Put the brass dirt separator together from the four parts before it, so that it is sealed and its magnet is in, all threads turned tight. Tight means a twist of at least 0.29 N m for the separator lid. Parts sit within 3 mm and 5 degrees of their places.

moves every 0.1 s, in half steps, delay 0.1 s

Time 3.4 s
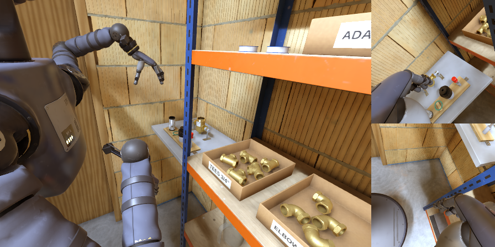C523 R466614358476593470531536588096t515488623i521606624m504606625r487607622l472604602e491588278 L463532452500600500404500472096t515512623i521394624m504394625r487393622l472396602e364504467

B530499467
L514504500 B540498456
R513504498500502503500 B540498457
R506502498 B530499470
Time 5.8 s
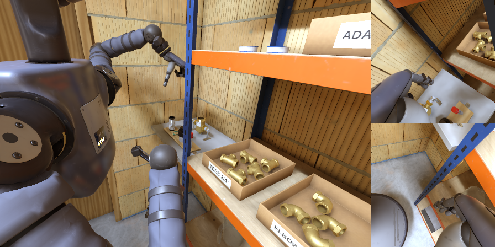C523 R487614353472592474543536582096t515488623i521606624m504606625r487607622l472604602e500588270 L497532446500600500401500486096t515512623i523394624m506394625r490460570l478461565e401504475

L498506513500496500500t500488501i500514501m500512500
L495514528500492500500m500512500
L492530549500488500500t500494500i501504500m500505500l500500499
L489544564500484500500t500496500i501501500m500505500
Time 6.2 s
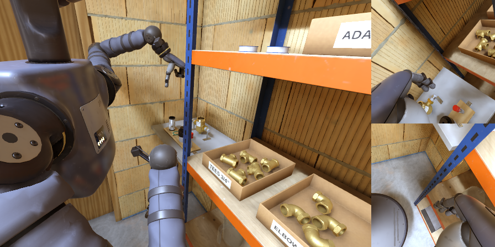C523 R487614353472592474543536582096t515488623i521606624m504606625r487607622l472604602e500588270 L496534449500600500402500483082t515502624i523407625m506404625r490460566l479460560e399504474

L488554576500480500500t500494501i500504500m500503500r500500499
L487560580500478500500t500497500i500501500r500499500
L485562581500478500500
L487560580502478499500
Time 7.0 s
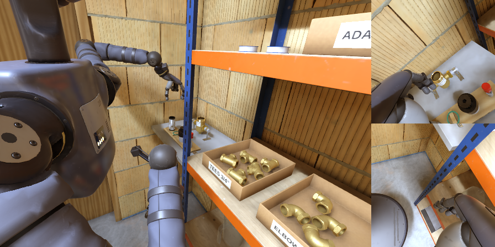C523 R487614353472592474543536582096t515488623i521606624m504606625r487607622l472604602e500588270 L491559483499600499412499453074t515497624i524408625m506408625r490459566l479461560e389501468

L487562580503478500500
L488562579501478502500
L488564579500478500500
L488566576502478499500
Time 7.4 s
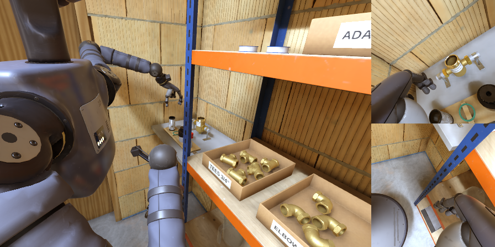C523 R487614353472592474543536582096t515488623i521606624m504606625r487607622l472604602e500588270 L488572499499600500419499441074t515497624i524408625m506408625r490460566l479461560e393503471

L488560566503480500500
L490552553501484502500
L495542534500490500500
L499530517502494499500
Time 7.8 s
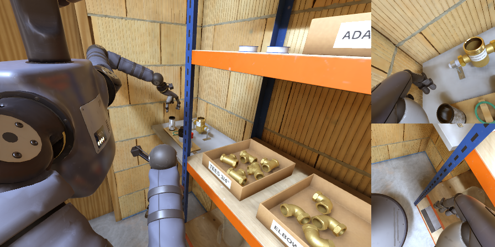C523 R487614353472592474543536582096t515488623i521606624m504606625r487607622l472604602e500588270 L485587516499600499430499428074t515497624i524408625m506408625r490460566l479461560e398507475

L500516506
hold
hold
hold
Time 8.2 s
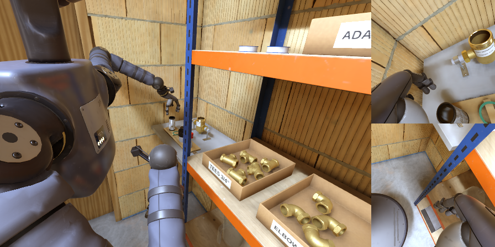C523 R487614353472592474543536582096t515488623i521606624m504606625r487607622l472604602e500588270 L485592518500600500432500427074t515497624i524408625m506408625r490460566l479461560e400508476

L500498500
L500500500t500495500i500504500m500504500
L500508500t500494500i500505500m500505500
L499518498m501505500
L499526498t500495500i500505500m501505500
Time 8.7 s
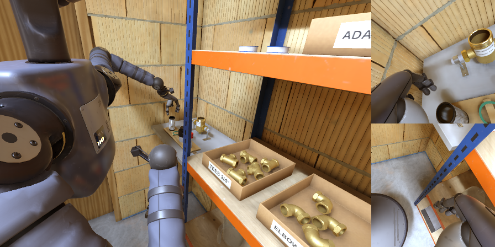C523 R487614353472592474543536582096t515488623i521606624m504606625r487607622l472604602e500588270 L485593518500600500432500427066t515493624i524412625m506412625r490460566l479461560e400509476

L498528501t500495500i500505500m500505500
L500526500t500495500i500505500m500505500
L500524500t500496500i500505500m500505500
L499518498t500496500i500505500m500505500
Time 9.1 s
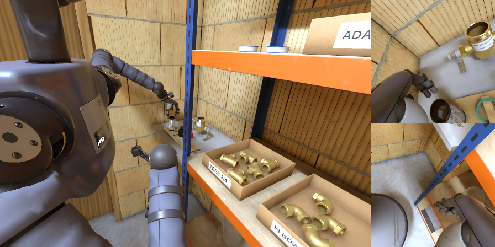C523 R487614353472592474543536582096t515488623i521606624m504606625r487607622l472604602e500588270 L485599518500600500432500427054t515487624i524418625m506418625r490460566l479461560e402510477

L499512498t500496500i500505500m500505500
L502506499t500496500i500505500m500505500
Lt500496500i500505500m500505500
L500500500t500496500i500505500m500505500
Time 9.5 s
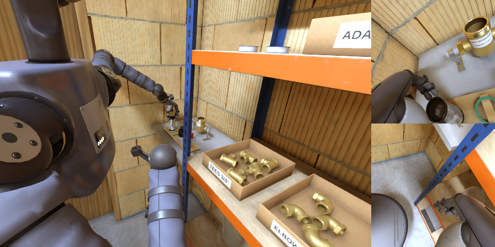C523 R487614353472592474543536582096t515488623i521606624m504606625r487607622l472604602e500588270 L485601518500600500432500427044t515483624i524424626m506424625r490460566l479461560e403511478

Lt500496500i500505500m500505500
Lt500501500i500505500m500501500
Lt500498500i500501500m500501500
L500498500t500493499i499502499m500503499r500499499l500500499
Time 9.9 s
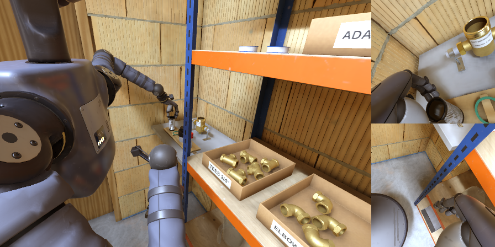C523 R487614353472592474543536582096t515488623i521606624m504606625r487607622l472604602e500588270 L485601518500600500432500427040t515483625i524429626m506428626r490460566l479461560e403512478

L502484499500498500500t500487498i499503499m500505498r500500497l500500497
L506466498500496500500t501487498i499505499m500506498
L527444495500492500500i500506499m500506498r500500497l501500497e497504500
L549432490500488500500r500500497l501499498
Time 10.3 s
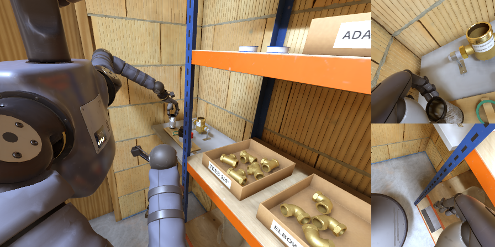C523 R487614353472592474543536582096t515488623i521606624m504606625r487607622l472604602e500588270 L486596518500600500434500425037t515481624i523429625m506428625r490460563l479461557e402511477

L569432486500486500500r500500497l501499498
L582438485498484501500r500500497l500500498
L589444484500484500500
L592448482500484500500i499506499r500499497l500500498
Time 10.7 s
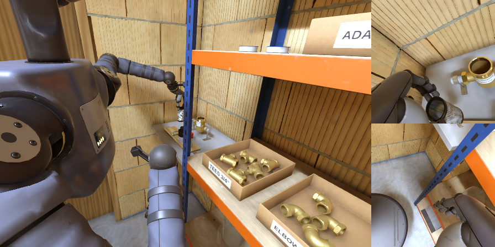C523 R487614353472592474543536582096t515488623i521606624m504606625r487607622l472604602e500588270 L502581515500600500443499418037t515481624i524429625m506428625r491460560l479460554e408516480

L595452482500484500500
L595456482500484500500
L588470483501486502500t501488498r499499499l500499498
L576486485501488502500
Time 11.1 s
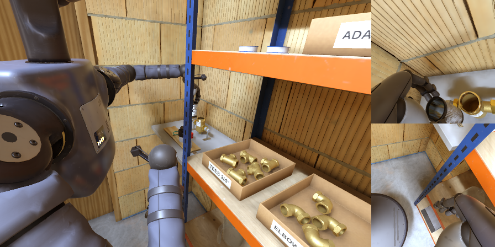C523 R487614353472592474543536582096t515488623i521606624m504606625r487607622l472604602e500588270 L523571511500600499453499412037t515481624i524429625m506428625r491459557l479460552e427528485

L551504488502490499500
L525518495502494499500r500499499l500499499
L506514500
hold
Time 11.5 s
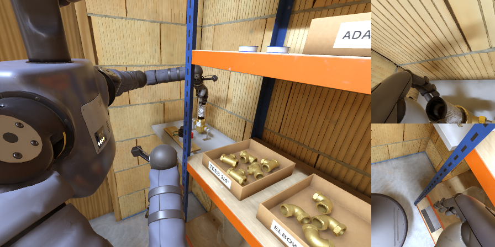C523 R487614353472592474543536582096t515488623i521606624m504606625r487607622l472604602e500588270 L533573509500600500459500409037t515481624i524429625m506428625r490458556l478458551e441535484

L499500498
hold
L500500500
L497502500
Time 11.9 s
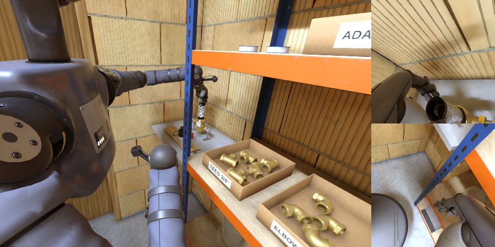C523 R487614353472592474543536582096t515488623i521606624m504606625r487607622l472604602e500588270 L533573509500600500459500409037t515481624i524429625m506428625r490458556l478458550e442536484

L497508500500500497500
L499510498
L499512498
L500518500
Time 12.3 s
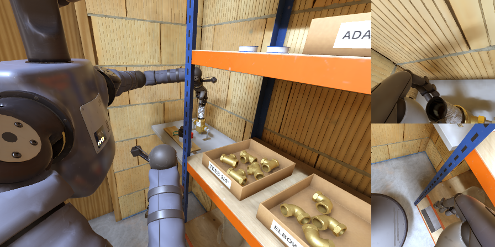C523 R487614353472592474543536582096t515488623i521606624m504606625r487607622l472604602e500588270 L532575509501600500459500409037t515481624i524429625m506428625r490458556l478458550e440535484

L500526500
L502540499
L500554500
L500562500500500503500
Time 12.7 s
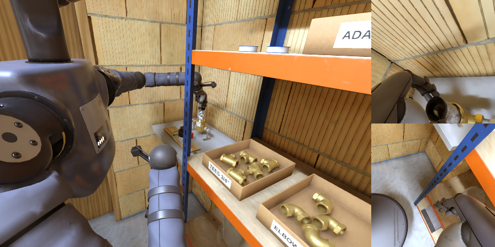C523 R487614353472592474543536582096t515488623i521606624m504606625r487607622l472604602e500588270 L532582509501600500458500409037t515481624i524429625m506428625r490458556l478458550e440537484

L499560498
L500544497e504506499
L500528500e503498500
L500512500
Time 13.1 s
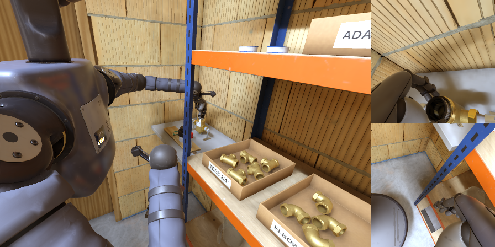C523 R487614353472592474543536582096t515488623i521606624m504606625r487607622l472604602e500588270 L532594509500600500458500409037t515481624i524429625m506428625r490458556l478458550e441539483

hold
hold
hold
L500500500t501494499i499503499m500503500
L500498500t500499500i500499500m500500501
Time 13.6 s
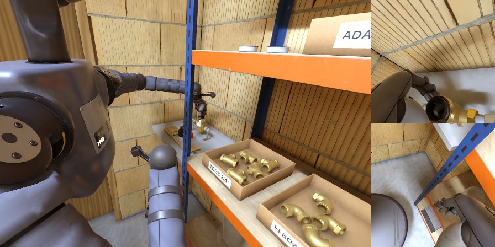C523 R487614353472592474543536582096t515488623i521606624m504606625r487607622l472604602e500588270 L532595509500600500459500409037t516481624i524429625m507428625r490458556l478458550e441539483

L500496500t500501500i500498500m500498500
L500494500t500502500i500497500m500497500
L497482500t500504500i500496500m500496499
L490472498500498500500t500508500i500491500m500492500r500501502l500501501
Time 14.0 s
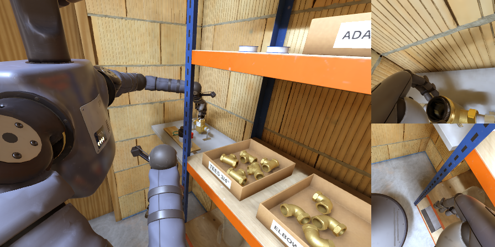C523 R487614353472592474543536582096t515488623i521606624m504606625r487607622l472604602e500588270 L532594509500600500459500409041t516483624i524427625m507426625r490458556l478458550e441539483

L464476491500492500500t500515500i500484500m500485500r500503503l501502505
L433490483500488500500t499514500i500484500m500484500r500501506l500501504
L411506482500484500500m500489500r500501504l501502504
L405520481498484501500r500500503l500501504
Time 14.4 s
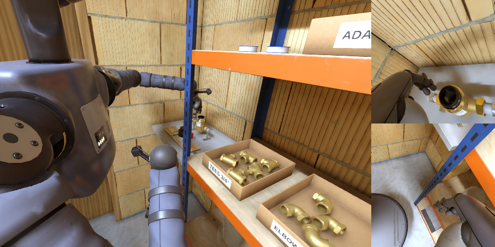C523 R487614353472592474543536582096t515488623i521606624m504606625r487607622l472604602e500588270 L522590507500600500465500406074t515498625i524409626m507409625r490460561l478460555e434534484

L407532480498484501500t500501500r500500502l501501504
L412544480500482500500r500500502l500500503
L425560483500482500500r500500502
L439572487498484501500r500500502
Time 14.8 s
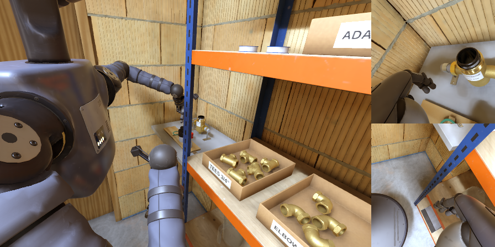C523 R487614353472592474543536582096t515488623i521606624m504606625r487607622l472604602e500588270 L502598503500600501478501402078t515500625i524407625m507407625r490460564l479461559e420524484

L459576493498486501500r500500502
L478570495498488501500
L492554497500492500500
L497536500500496500500
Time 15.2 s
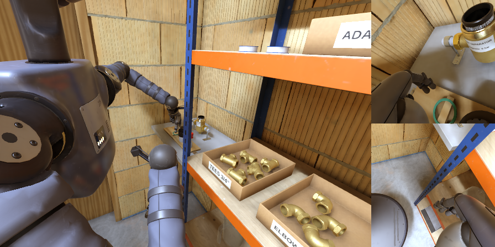C523 R487614353472592474543536582096t515488623i521606624m504606625r487607622l472604602e500588270 L494614501500600500488500401078t515500625i524407625m507407625r490460566l478461559e420525484

L499518498500498500500
L500504500
hold
hold
L500508500t500497500i500504500m500504500
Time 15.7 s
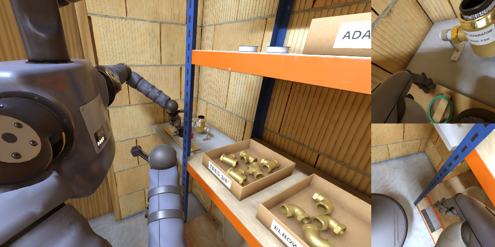C523 R487614353472592474543536582096t515488623i521606624m504606625r487607622l472604602e500588270 L494617501500600500489500401078t515500625i524407625m507407625r490460566l478461559e422527484

L500516500t500489500i500512500m500512500
L500516500t500489500m500512500
L500512500t500490500i500504500m500505500
Lt500497500i500503500m500503500
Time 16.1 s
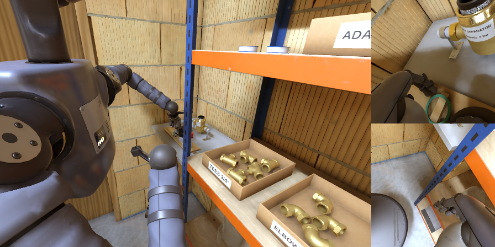C523 R487614353472592474543536582096t515488623i521606624m504606625r487607622l472604602e500588270 L494620501500600500489500401059t515491625i524417626m507417625r490460566l478461559e423529484

Lt500497500m500502500
Lt500499500
L500500500t500494499i499504499m500504499r500499498l501500498
Lt501489499i499506500m500507499r500500497
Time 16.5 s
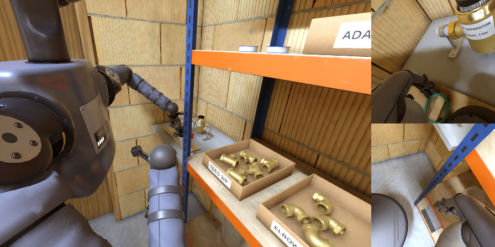C523 R487614353472592474543536582096t515488623i521606624m504606625r487607622l472604602e500588270 L494621501500600500489500401052t515487625i524420625m507420625r490460566l478461559e423529484

Lt501490499m500506499r500500497l501500497
L500496500t500493500i500504500m500505500r500500497
L500484500t500496500i500503500m500503500r500500497l500500498
L502468499t500497500i500502500l500499498
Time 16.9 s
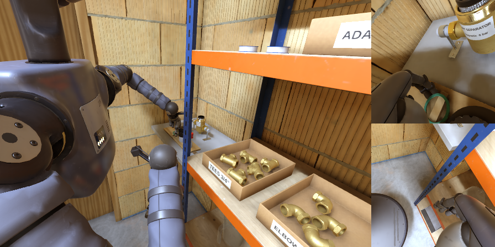C523 R487614353472592474543536582096t515488623i521606624m504606625r487607622l472604602e500588270 L494620501500600500489500401050t515486625i524422626m506421625r490460562l479461556e423529484

L507444499t500497500i500501500m500502500r500499498
L517426501500502500500t500498500m500501500r500499500l500499500
L533418508500504500500r500499501l500500501
L552422511498504501500t500499500i500500499r499500502l500501502
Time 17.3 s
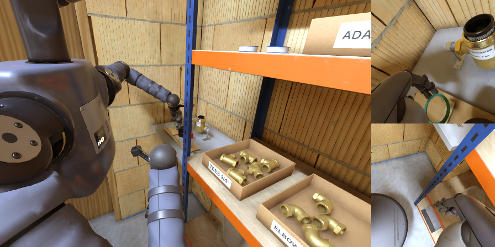C523 R487614353472592474543536582096t515488623i521606624m504606625r487607622l472604602e500588270 L497607502500600500488500401051t515487625i524422626m507421626r491459560l479460555e420525484

L570434517498504501500r499500503l500501502
L584450518500504500500l500500502
L592464519r500500502
L592472519500502500500
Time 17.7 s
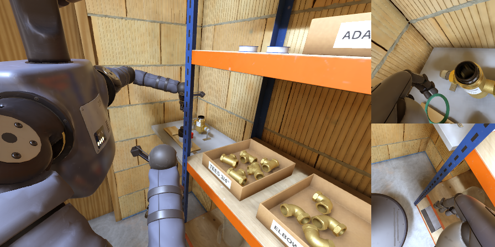C523 R487614353472592474543536582096t515488623i521606624m504606625r487607622l472604602e500588270 L513593505500600499485499401051t515488625i524421625m506421626r490459563l478460557e427530484

L584480518502504499500t500498500e576536493
L570490514e566524491
L547502509503502500500
L526512506
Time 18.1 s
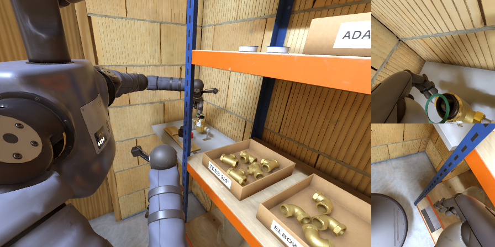C523 R487614353472592474543536582096t515488623i521606624m504606625r487607622l472604602e500588271 L530590509500600499483499401051t515488625i524421625m507421626r490459564l478460558e443539483

L510510502
hold
hold
hold
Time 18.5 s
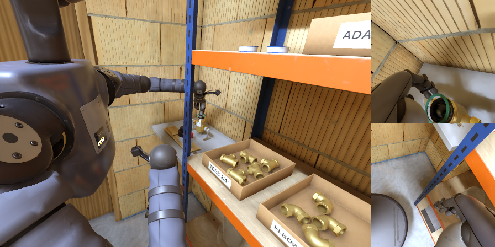C523 R487614353472592474543536582096t515488623i521606624m504606625r487607622l472604602e500588271 L532592510499600500483500401051t515488625i524421625m507421626r490459564l478460558e447541482

L503502500499500508500
L504504499497500518500
L504508499
L502510499
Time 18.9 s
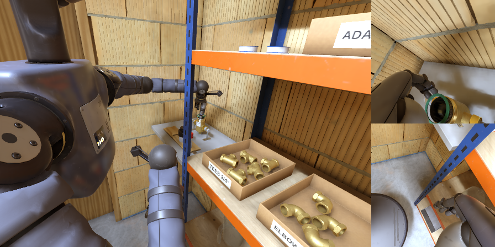C523 R487614353472592474543536582096t515488623i521606624m504606625r487607622l472604602e500588271 L532592509492600499483497401051t515488625i524421625m507421626r490459564l478460558e450542481

L497512500501500502500
L497512500
L500512500
L502512499
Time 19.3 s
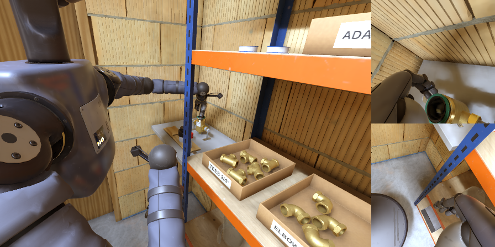C523 R486614353472592474543536582096t515488623i521606624m504606625r487607622l472604602e500588271 L532595509491600499483498401051t515488625i524421625m507421626r490459564l478460558e451543481

hold
hold
Lt500497499r500500499
L500500500
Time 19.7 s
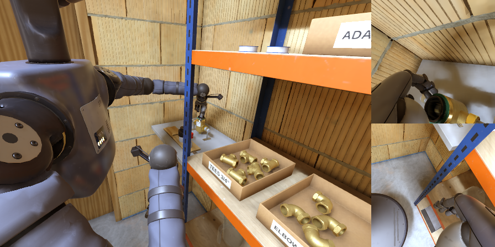C523 R487614353472592474543536582096t515488623i521606624m504606625r487607622l472604602e500588271 L532596509491600499483498401051t515487625i524421625m507421626r490459564l478460558e451543481

Lt500498500
L500498500t500500501m500501500r500500501
L500496500t500501501i500499500m500499500
L500494500t500502500i500498500m500498500
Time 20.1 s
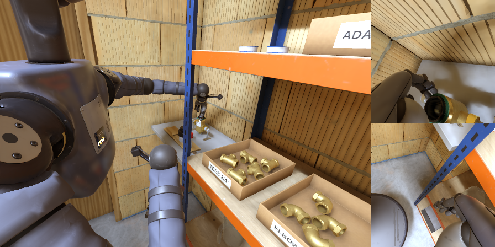C523 R487614353472592474543536582096t515488623i521606624m504606625r487607622l472604602e500588271 L532596509491600499483498401052t515488625i524421625m507421626r490459564l478460558e451543481

L500492500t500503500i500496500m500496500
L500482500t500505500i500495500m500494500
L496470495t500503500i500495501r500500501l500500501
L480464480499502498500
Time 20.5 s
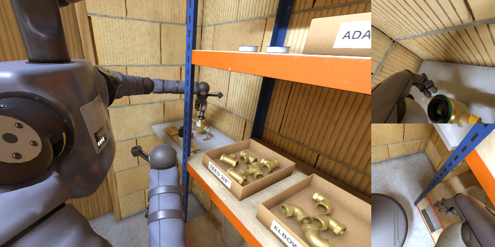C523 R487614353472592474543536582096t515488623i521606624m504606625r487607622l472604602e500588271 L532593509491600499483498401061t515492625i524416625m507416626r490459564l478460558e451543481

L462468462499504496500i500499500r500500501
L443484446500504494500l501500501
L430504434500504494500
L426516426500504494500r500500501
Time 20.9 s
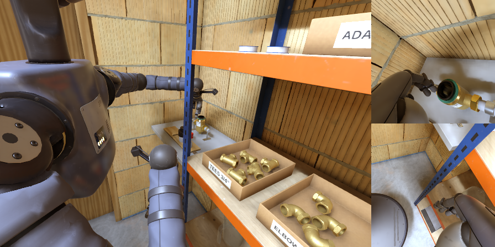C523 R487614353472592474543536582096t515488623i521606624m504606625r487607622l472604602e500588271 L523588500494600500480499402063t515492625i524415625m507414626r490459565l479460559e442539483

L428522428499504496500l500501501
L435526437499504496500
L446528446499502496500
L464528465497502497500
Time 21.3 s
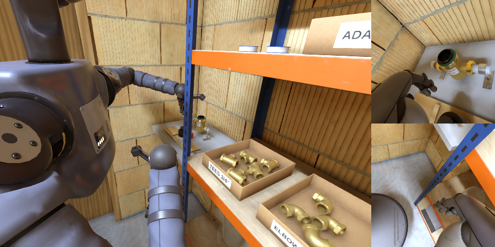C523 R487614353472592474543536582096t515488623i521606624m504606625r487607622l472604602e500588271 L508593485499600501478500403063t515492625i524415625m507414626r490459566l479461560e428531484

L483526483
L495516494
hold
hold
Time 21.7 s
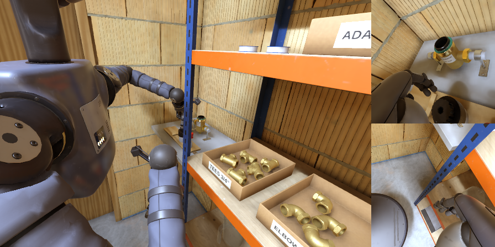C523 R487614353472592474543536582096t515488623i521606624m504606625r487607622l472604602e500588271 L505598482500600500477500403063t515492625i524415625m507414626r490459566l478461560e425529484

hold
L500510500t500498499i500505500m500504499
L500520500t500497499i500506500m500505499
L500524500t500497500m500505500
L500522500t500495500i500505500m500505500
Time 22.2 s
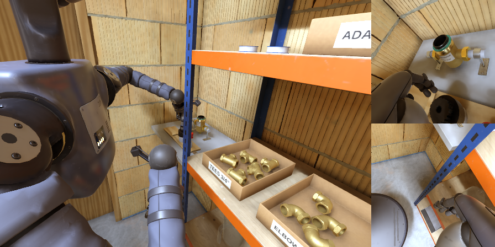C523 R487614353472592474543536582096t515488623i521606624m504606625r487607622l472604602e500588271 L505599482499600500477499403059t515491624i524417625m507416625r490459566l478461560e426530484

L500516500t500495500i500505500m500505500
L500510500i500505500m500505500
Lt500496500i500505500m500505500
Lt500496500i500505500m500505500
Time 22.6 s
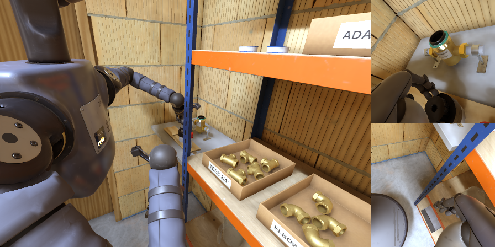C523 R487614353472592474543536582096t515488623i521606624m504606625r487607622l472604602e500588271 L505603482499600500477500403047t515485624i524424625m506423625r490459566l478461560e426531484

Lt500496500i500505500m500505500
Lt500496500i500505500m500505500
Lt500501500i500499500m500502500
Lt500493499i499502499m500502499r500500499l500500499
L500496500t501485497i499506498m500505498r500500497l501500497
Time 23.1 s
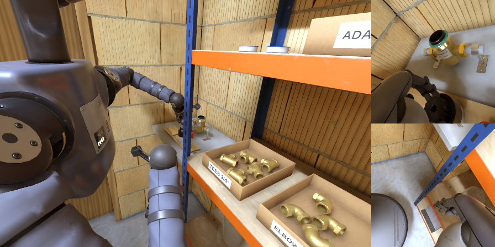C523 R487614353472592474543536582096t515488623i521606624m504606625r487607622l472604602e500588271 L505604482499600500477500403039t515483624i524429626m506429625r490459566l478461560e426531484

L500484500t501482497i499508499m500506498
L500466500t501484497r500500497l501499497
L499448498t501484497i499509498m499508497r500500497l501499497
L500436500t501483497i499510498m499509498
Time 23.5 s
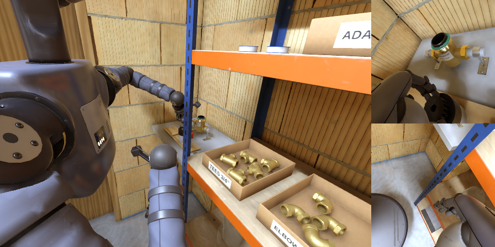C523 R487614353472592474543536582096t515488623i521606624m504606625r487607622l472604602e500588271 L505600482499600500477500403037t515481624i524429626m507429625r490460563l479461557e426530484

L512432511500494500500t501482496m500509497r500500497l500500498
L525434523500488500500l500500498
L543440545500482500500t501481496r500499497l500500498
L559448560500476500500
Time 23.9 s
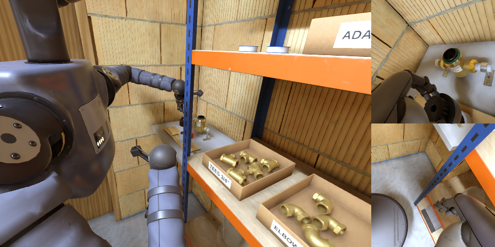C523 R486614353472592474543536582096t515488623i521606624m504606625r487607622l472604602e500588271 L506587483500600500480500402036t515481624i524430625m506429625r490460560l479460554e426529484

L567456566500474500500r500499498l500499498e574532497
L568460568501476502500
L570464569503476500500t502481496r500499498
L566478568502476499500
